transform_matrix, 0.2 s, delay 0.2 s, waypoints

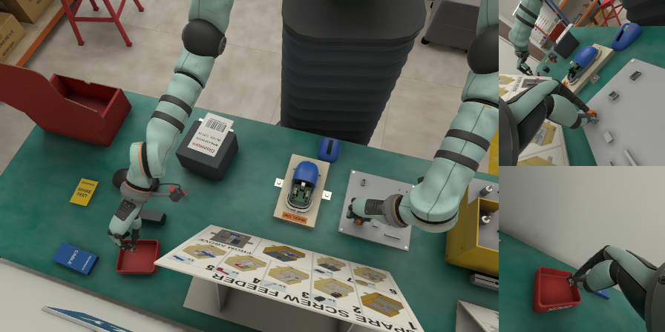R 589 -462 73, 34 -7 -94, 79 -52 32, 0, tips 13 32 105, 13 48 105, 5 37 55. L 479 42 38, 0 1 -100, 21 98 0, 0, tips 13 -29 104, 14 -44 105, 5 -37 58. Base. Camera 760 -132 821, -45 -10 -89, -10 99 -7
right matrix: 0.514 0.789 0.336 0.589 0.849 -0.523 -0.071 -0.462 0.120 0.322 -0.939 0.073; gripper: 0.000; thumb: 0.013 0.032 0.105; index: 0.013 0.048 0.105; middle: 0.005 0.037 0.055
left matrix: -0.977 0.212 -0.001 0.479 0.212 0.977 0.005 0.042 0.002 0.005 -1.000 0.038; gripper: 0.000; thumb: 0.013 -0.029 0.104; index: 0.014 -0.044 0.105; middle: 0.005 -0.037 0.058
base: 0.000 0.000 0.000

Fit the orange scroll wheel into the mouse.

right thumb: 0.014 0.039 0.103; index: 0.014 0.041 0.103
left matrix: -0.976 0.218 0.005 0.477 0.219 0.976 0.019 0.043 -0.001 0.020 -1.000 0.039; gripper: 0.001; thumb: 0.013 -0.035 0.103; index: 0.015 -0.038 0.103; middle: 0.005 -0.037 0.055
base: 0.001 0.000 0.000
